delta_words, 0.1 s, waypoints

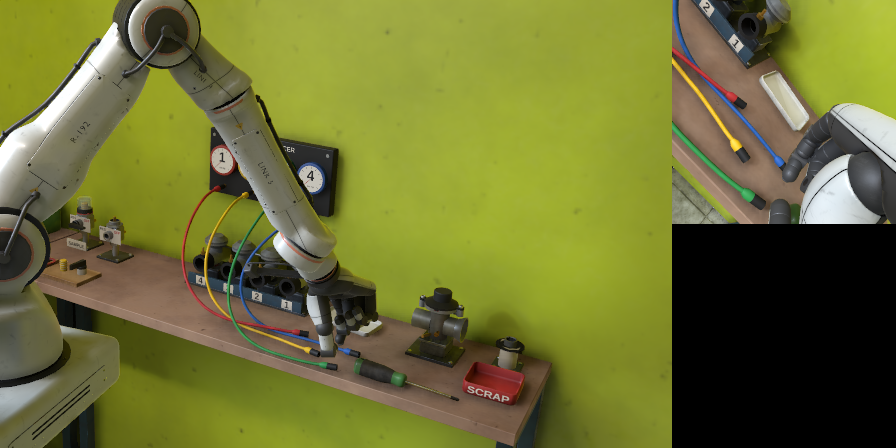R 56 683 1299, 20 98 -6, 32 -1 95, 10, tips 24 44 155, 25 90 157, 9 61 105, -14 57 94, -30 56 84. Base. Camera 724, 2 32 95, 100 -7 0

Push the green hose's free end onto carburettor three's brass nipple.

R right 3 down 20 near 4 ccw 2 close 1t500499500i500500500m500500500r500500499l500501500 B500501500
